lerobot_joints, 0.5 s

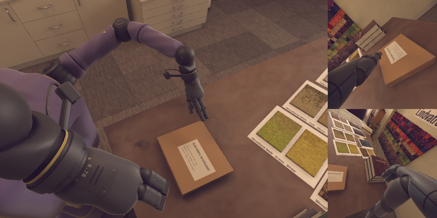R joints 138 3 -74 44 -99 103 -140, 557 -68 1375, 0 0 -100, 100 0 0, 83, tips 17 -11 104, 26 92 107, 7 92 107. L joints 127 56 -119 82 117 -58 -20, 582 356 1053, -7 5 -100, -78 62 8, 26, tips 52 -88 64, 26 -130 85, 7 -130 85. Torso joints 302. Camera 633 -114 1684, -19 54 -82, 95 31 -1
{"right_j1.pos": 138.0, "right_j2.pos": 3.1, "right_j3.pos": -74.3, "right_j4.pos": 43.5, "right_j5.pos": -99.3, "right_j6.pos": 103.3, "right_j7.pos": -140.3, "right_grip.pos": 100, "right_thumb_x.pos": 16.7, "right_thumb_y.pos": -10.8, "right_thumb_z.pos": 104.2, "right_index_x.pos": 26.3, "right_index_y.pos": 91.7, "right_index_z.pos": 106.6, "right_middle_x.pos": 7.2, "right_middle_y.pos": 91.7, "right_middle_z.pos": 106.6, "left_j1.pos": 127.4, "left_j2.pos": 56.4, "left_j3.pos": -119.0, "left_j4.pos": 82.5, "left_j5.pos": 116.7, "left_j6.pos": -58.0, "left_j7.pos": -19.8, "left_grip.pos": 31, "left_thumb_x.pos": 51.7, "left_thumb_y.pos": -88.0, "left_thumb_z.pos": 63.5, "left_index_x.pos": 26.3, "left_index_y.pos": -129.6, "left_index_z.pos": 85.1, "left_middle_x.pos": 7.2, "left_middle_y.pos": -129.6, "left_middle_z.pos": 85.1, "t1.pos": 302.3}

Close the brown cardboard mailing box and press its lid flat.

{"done": true}
